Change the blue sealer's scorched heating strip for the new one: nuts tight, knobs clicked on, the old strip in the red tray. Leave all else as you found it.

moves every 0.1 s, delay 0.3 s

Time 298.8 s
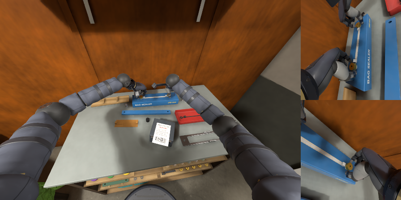C543 R532618393519598507487495599018t514524624i515570626m506543573r490540564l478540558e577589304 L480618388490598517431505428018t515476624i515430625m506457574r490460566l479461559e409571309 E500543

R499500500t500503500i500499499 Lt499501500i500505500
Rt500504500 Lt500499500i500501500
R500500500500501500500t500504499i501493499 L500501500499501500500t501490498i502510497m500500499r500500499l500499499
R500500500500505500500t501514496i503482496m500500498r500500498l500500498 L499501500499505500500t502479494i503520493m500500497r500500497l501499498
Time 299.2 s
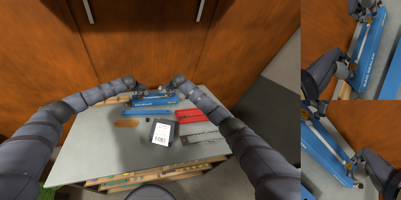C543 R532617393517598510471495595013t515528625i515567626m506543574r490540566l479539560e579589303 L480617388487598516444506417013t515473625i515434626m506456574r490460566l479461559e410570310 E500543

R499500500500512500500t502524492i504473491m500500497r500500497 L499500499500512500500t503472490i505527489l501499497
R499500500500517500500t503528489i505470487m500500497r500500497l501500497 L499500499500517500500m500500497r500500497
R500500500500520500500m500500497r500500497 L499500499500520500500i505527489m500500497r500500497l500500498
R500499500500521500500t506528489m500500497r500500497l501501498 L499500499500521500500t500474490m500500497l500500498
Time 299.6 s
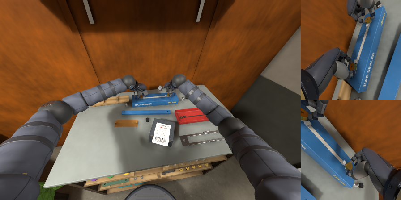C543 R532617393517598510476495597010t515529624i515565626m506543573r490540565l479540558e577589303 L480617388487598515440505421010t516471624i515436625m506456572r490460564l479461558e409570310 E500543

R500499500500521499500i504471488m500500497r500500497l500500498 L500500499500521499500t498474490i505528488m500500497r500500497l500500498
R501499500500517499500t509528489m500500497r500500497l500500498 L501500499500517499500
R501499499500509500500 L501500499500509500500t495475490m500500497r499500497l500499498
Rt507516496i501484495 Lt496486496i502516495m500500499r500500499l500500499
